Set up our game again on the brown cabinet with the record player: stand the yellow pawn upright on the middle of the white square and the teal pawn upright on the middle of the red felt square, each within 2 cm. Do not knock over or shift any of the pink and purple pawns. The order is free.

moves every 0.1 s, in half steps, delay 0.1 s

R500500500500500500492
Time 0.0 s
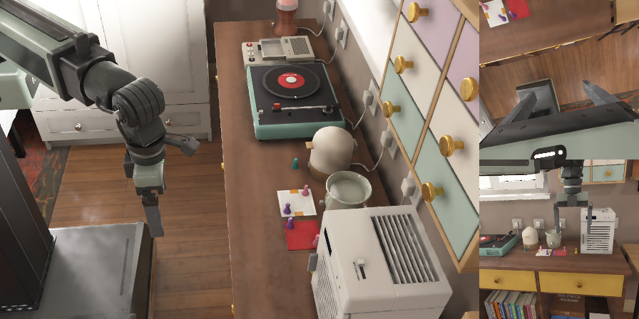C544 R461686402501600500508500400110e442619419

R512500504501504496500
R527500509501510492485
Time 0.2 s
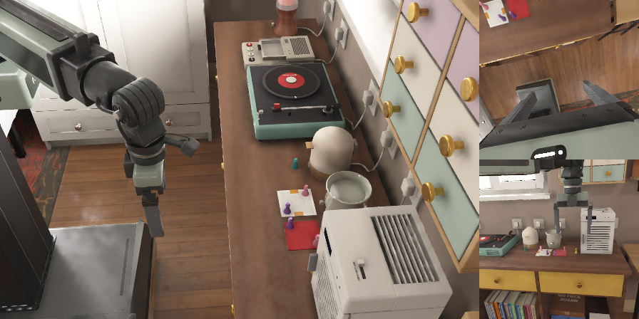C544 R462686402501600500507500400110e442619419

R546498514500518486500
R562496516499524482492
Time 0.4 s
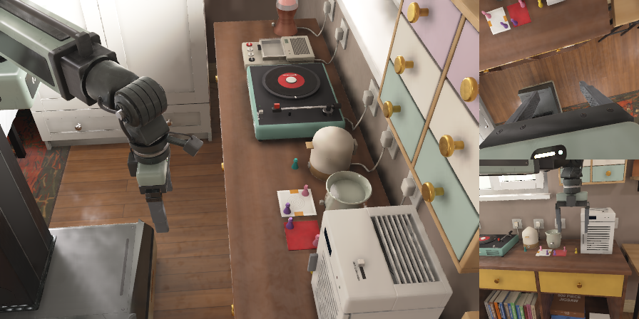C544 R467686404506600500500500400095e443619420

R568494519500526478500
R570492520498528477493
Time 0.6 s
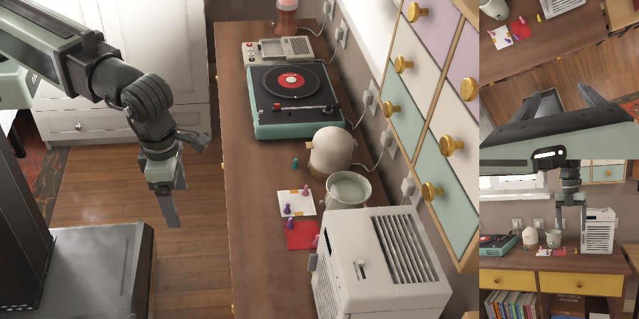C544 R473686406512599499493500400087e444619421

R570490520496528477500
R572488520496528477492
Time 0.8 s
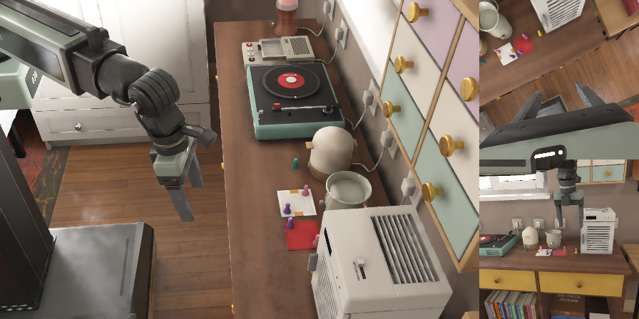C544 R480685408520598496482499402080e446619424

R572486520496528477500
R572484520493526479492
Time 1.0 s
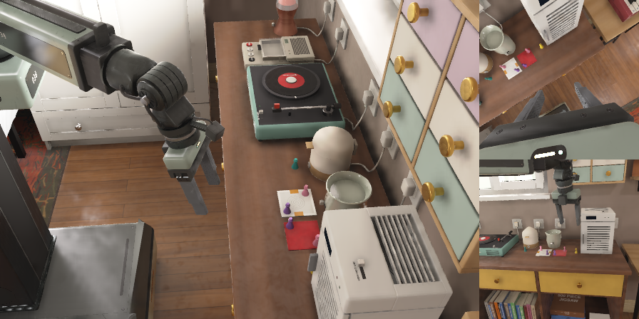C544 R490683410528595491469500405072e450619430

R570480518491526478500
R570478518489528478493
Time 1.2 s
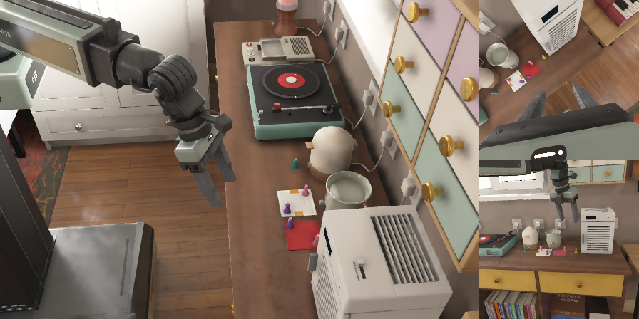C544 R498681412534593485460500408064e453619435

R570476518489528478500
R570474520489528480492
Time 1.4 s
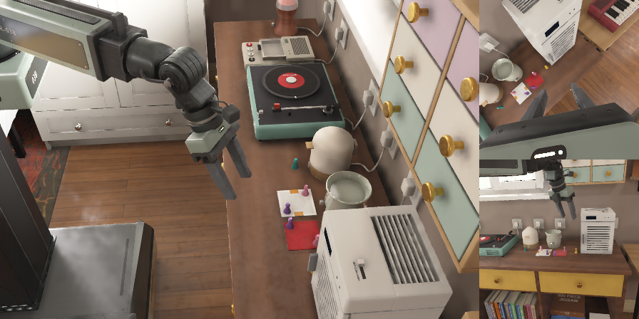C544 R503680414538590479453500412057e455619438

R570472520487528480500
R572470520485526481493
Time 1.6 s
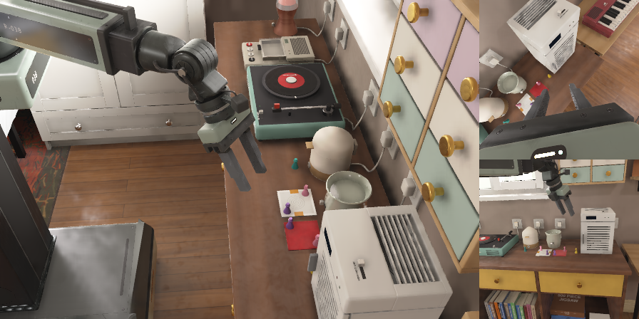C544 R513676417543585469441500419049e461619447

R570470518485526481500
R570468518485528481492
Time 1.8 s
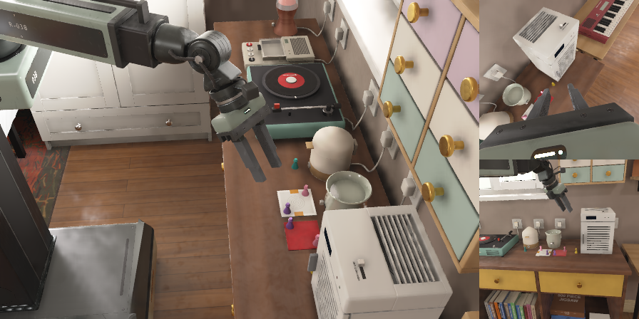C544 R519674418544582462436499423042e464619451

R560470516486524486500
R548474514488520488500
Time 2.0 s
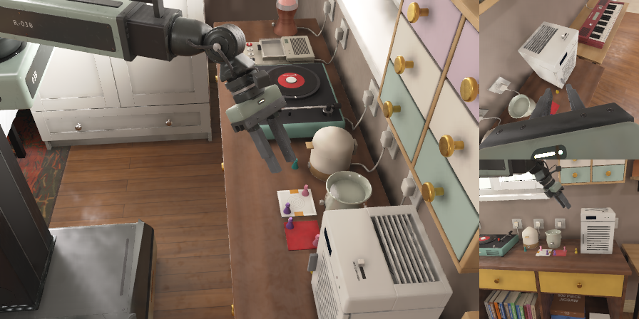C544 R526671420544577454428500431034e470619457

R531482507491512492500
R514490502497504495500
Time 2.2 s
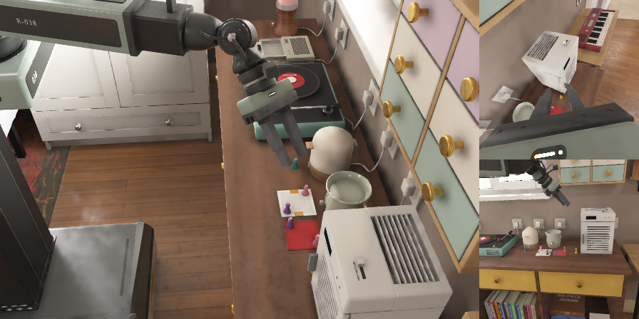C544 R531668422544573447423500436034e477619463

hold
R498498500
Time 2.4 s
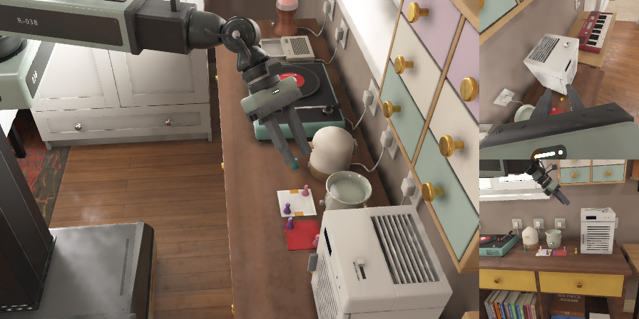C544 R532668422544572447423500436034e478619463

hold
R500502500
R500508500e502510500
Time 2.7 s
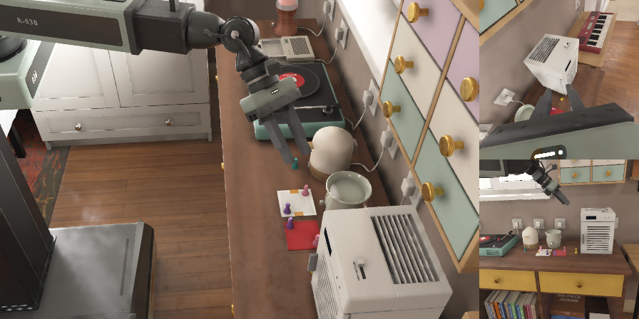C544 R531668422545572447423500436034e477619463

R500518500e502520502
R500530500e502530502
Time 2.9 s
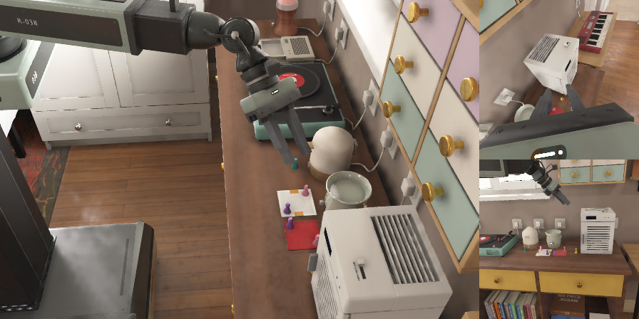C544 R531669422544572447423500436034e477621463

R500538500e502538500
R500544500e502542500
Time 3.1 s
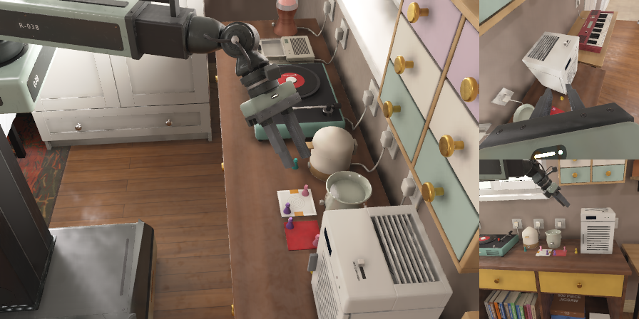C544 R531671422544572447423500436034e477623463

R500552500e504544499
R500558500e507544495
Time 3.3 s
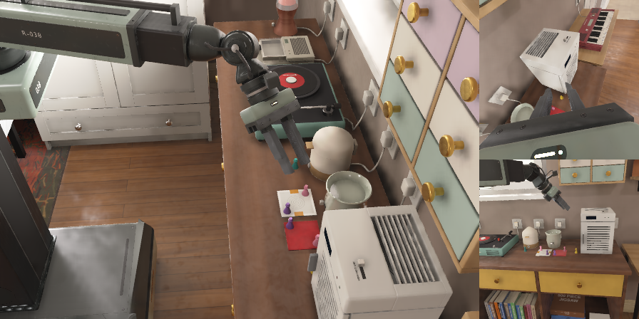C544 R531677422544572447423500436034e477630463

R500554500e505544497
R500550500e502544500
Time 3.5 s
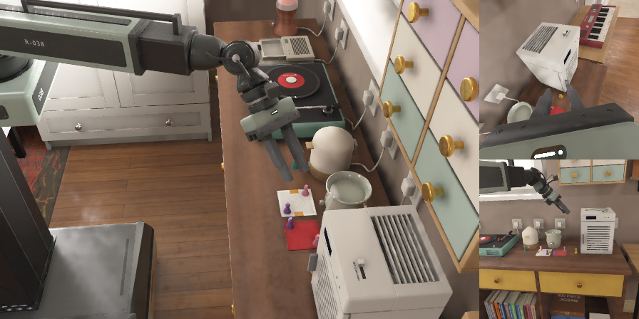C544 R532683422544574448423500436034e478635462

R500552500e502544500
R500552500e502544500
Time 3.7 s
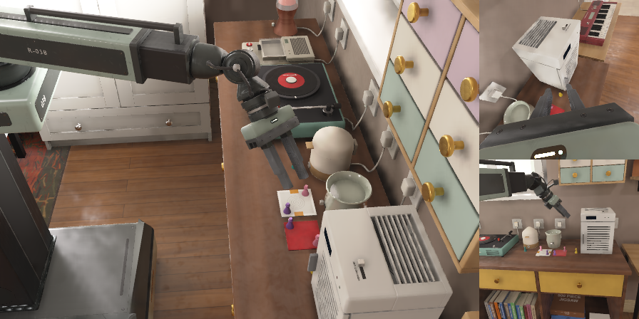C544 R532687422544573448423500436034e478638462

R498550500e502544500
R498550500e500544500
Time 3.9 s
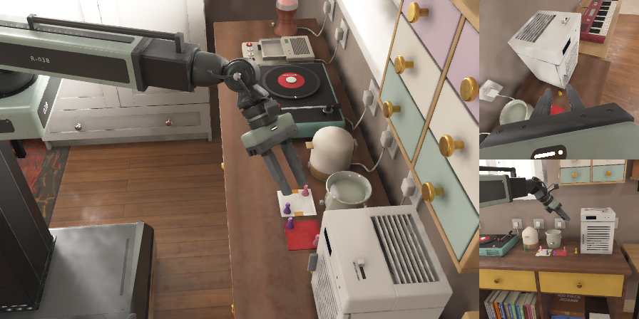C544 R532692422544574448423500436034e478643462

R500550500e502544500
R500550500e504544501
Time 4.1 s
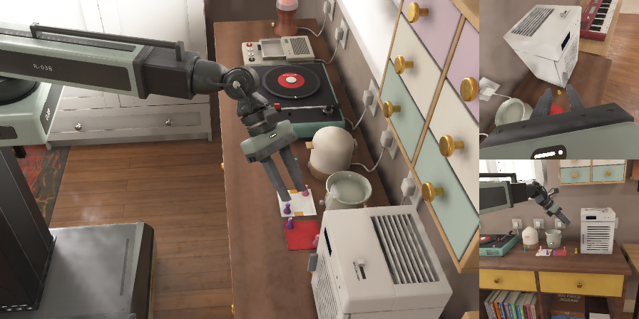C544 R531697422544574448423500436034e478647462

R500550500e502544500
R500550500e502544500
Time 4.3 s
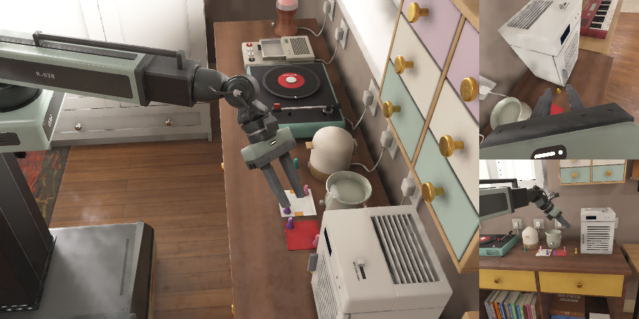C544 R531702422544573448423500436034e478652462

R500552500e504544499
R500550500e502544500
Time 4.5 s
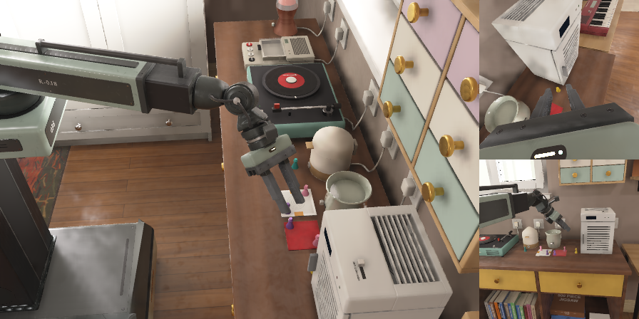C544 R531707422544573448423500436034e478657462

R500550500e502544500
R500550500e502544500
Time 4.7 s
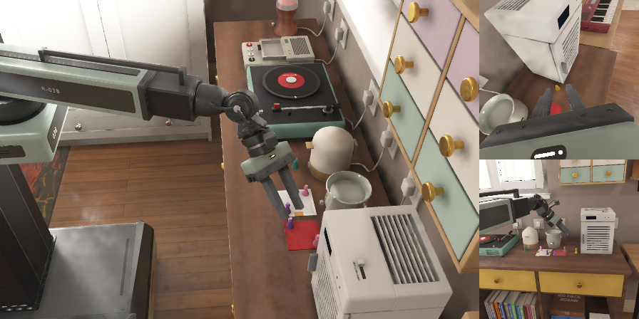C544 R531713422544573448423500436034e478665462

R500550500e502544500
R500550500e502544500
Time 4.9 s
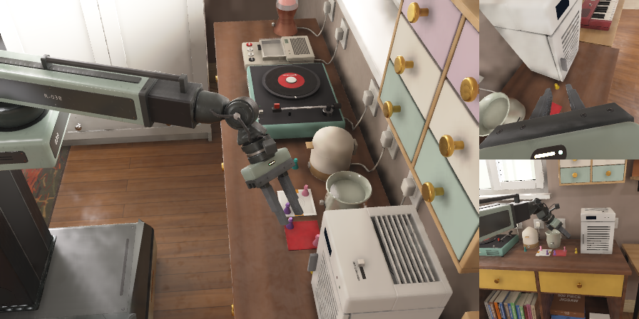C544 R531717422544573448423500436034e478667462

R500550500e502544500
R500548500e502544500
